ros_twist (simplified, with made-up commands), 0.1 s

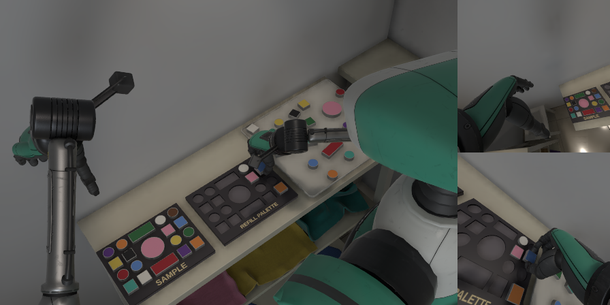R 491 -186 41, 1 0 -100, 98 -20 1, 12, tips 16 28 124, 16 66 125, 7 45 63, -10 44 56, -22 42 51. L 499 262 470, 0 0 -100, -100 0 0, 96, tips 15 12 123, 21 -106 124, 4 -106 125, -13 -107 122, -28 -104 102. Base. Camera -58 442 1096, 47 -44 -77, -74 -67 -7

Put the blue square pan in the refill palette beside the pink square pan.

right_twist: {linear: {x: 0.003, y: -0.014, z: -0.030}, angular: {x: 0.00, y: 0.00, z: -0.09}}
right_gripper: {position: 0.000}
right_thumb: {thumb_x: 0.000, thumb_y: 0.000, thumb_z: 0.000}
right_index: {index_x: 0.000, index_y: 0.000, index_z: 0.000}
right_middle: {middle_x: 0.000, middle_y: 0.000, middle_z: 0.000}
right_ring: {ring_x: 0.000, ring_y: 0.000, ring_z: 0.000}
right_little: {little_x: 0.000, little_y: 0.000, little_z: 0.000}
left_twist: {linear: {x: 0.000, y: 0.000, z: 0.000}, angular: {x: 0.00, y: 0.00, z: 0.00}}
left_gripper: {position: 0.096}
left_thumb: {thumb_x: 0.000, thumb_y: 0.000, thumb_z: 0.000}
left_index: {index_x: 0.000, index_y: 0.000, index_z: 0.000}
left_middle: {middle_x: 0.000, middle_y: 0.000, middle_z: 0.000}
left_ring: {ring_x: 0.000, ring_y: 0.000, ring_z: 0.000}
left_little: {little_x: 0.000, little_y: 0.000, little_z: 0.000}
cmd_vel: {linear: {x: 0.000, y: 0.000}, angular: {z: 0.00}}
